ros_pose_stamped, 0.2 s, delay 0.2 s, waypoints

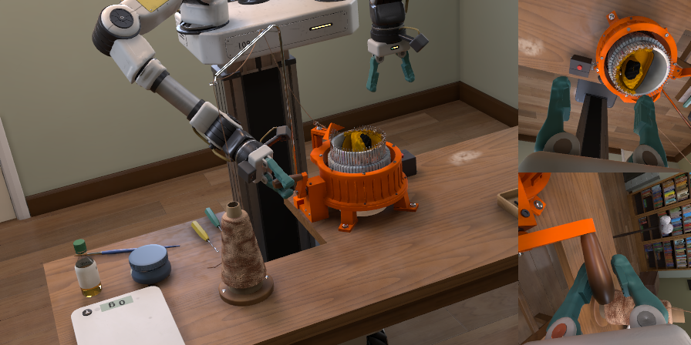R 547 -186 120, 85 34 -39, 42 0 91, 16. L 508 79 268, 0 0 -100, 0 -100 0, 72. Camera 1812 -616 835, -85 26 -45, 34 93 -12
right_pose: {position: {x: 0.5473, y: -0.1862, z: 0.1195}, orientation: {x: 0.521, y: 0.652, z: 0.478, w: 0.273}}
right_gripper: {position: 0.0159}
left_pose: {position: {x: 0.5084, y: 0.0790, z: 0.2682}, orientation: {x: -1.000, y: 0.001, z: 0.001, w: 0.000}}
left_gripper: {position: 0.0719}

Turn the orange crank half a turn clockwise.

right_pose: {position: {x: 0.5451, y: -0.1872, z: 0.1201}, orientation: {x: 0.523, y: 0.653, z: 0.477, w: 0.271}}
right_gripper: {position: 0.0718}
left_pose: {position: {x: 0.5086, y: 0.0794, z: 0.2680}, orientation: {x: -1.000, y: 0.000, z: 0.000, w: 0.000}}
